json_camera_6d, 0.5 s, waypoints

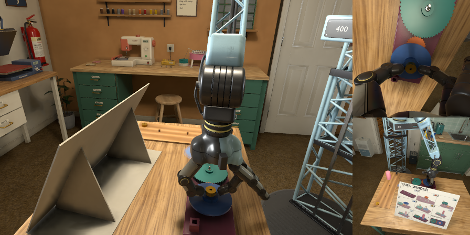R 88 191 560, -1 91 41, 100 -3 9, 32, tips 0 -29 158, 30 125 156, 0 26 160, -30 124 157. Camera 463, 2 -91 -40
{"arm": {"position": [0.088, 0.191, 0.560], "rotation": [-0.094, -0.407, 0.909, 0.996, -0.025, 0.091], "gripper": 0.032, "thumb": [0.000, -0.029, 0.158], "index": [0.030, 0.125, 0.156], "middle": [0.000, 0.026, 0.160], "ring": [-0.030, 0.124, 0.157]}}

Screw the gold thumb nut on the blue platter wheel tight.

{"arm": {"position": [0.087, 0.190, 0.561], "rotation": [-0.068, -0.402, 0.913, 0.998, -0.016, 0.067], "gripper": 0.016, "thumb": [0.000, -0.023, 0.158], "index": [0.030, 0.125, 0.156], "middle": [0.000, 0.019, 0.160], "ring": [-0.030, 0.124, 0.157]}}
